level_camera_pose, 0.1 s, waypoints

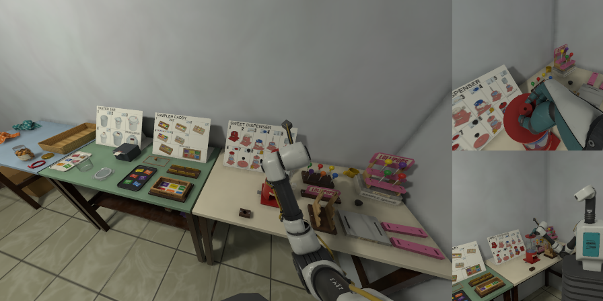R 257 392 517, -20 69 70, 96 0 28, 15, tips 15 26 124, 15 66 125, 7 45 62, -10 43 56, -22 42 51. Base. Camera 681, 0 59 81, 100 0 0
R564598379480569570596500528015t500500500i500500500m500500500r500500500l500500500 B500500500

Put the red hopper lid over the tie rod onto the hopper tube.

R566601379480569570596500528000t502520494i503480494m500499501r500499501l501499501
